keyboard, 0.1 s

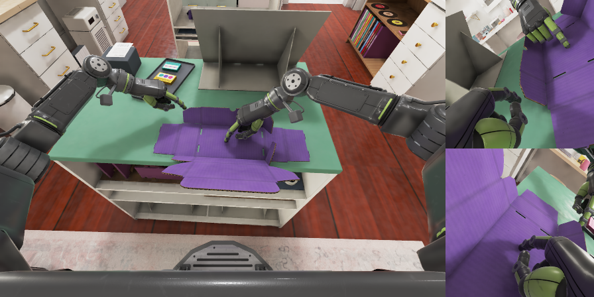R 76 492 387, -5 99 -9, -100 -5 2, 0, tips 32 78 94, 29 111 121, 5 40 64, -10 38 59, -22 37 54. L -194 469 489, 24 97 5, -94 25 -24, 0, tips 33 -78 94, 29 -109 121, 6 -40 64, -9 -38 59, -21 -37 55. Base. Head 0 55. Camera 1227, 0 82 57, 100 0 0

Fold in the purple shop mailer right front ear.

R> index 0 -1 0 L> d3 f1 s8 e1
